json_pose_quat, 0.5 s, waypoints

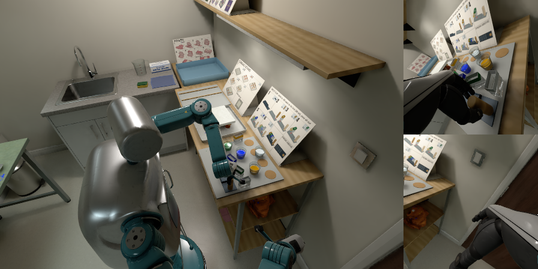R 495 -292 1027, 0 28 -96, 100 2 0, 71, tips 15 -12 123, 16 105 124, 6 43 74. L 432 61 993, 0 0 -100, -57 -82 0, 36, tips 15 -22 124, 21 -73 125, 4 -73 125. Base. Camera 183 -503 1832, 16 73 -66, 96 -26 -6
{"right": {"position": [0.495, -0.292, 1.027], "rotation": [0.099, -0.692, -0.709, -0.098], "gripper": 0.071, "thumb": [0.015, -0.012, 0.123], "index": [0.016, 0.105, 0.124], "middle": [0.006, 0.043, 0.074]}, "left": {"position": [0.432, 0.061, 0.993], "rotation": [0.000, 0.954, -0.300, 0.001], "gripper": 0.036, "thumb": [0.015, -0.022, 0.124], "index": [0.021, -0.073, 0.125], "middle": [0.004, -0.073, 0.125]}, "base": [0.000, 0.000, 0.000]}

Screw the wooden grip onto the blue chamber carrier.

{"right": {"position": [0.495, -0.293, 1.027]}, "left": {"position": [0.432, 0.061, 0.991], "rotation": [0.001, 0.954, -0.300, 0.001], "gripper": 0.030, "thumb": [0.015, -0.024, 0.124], "index": [0.021, -0.069, 0.125], "middle": [0.004, -0.069, 0.125]}}
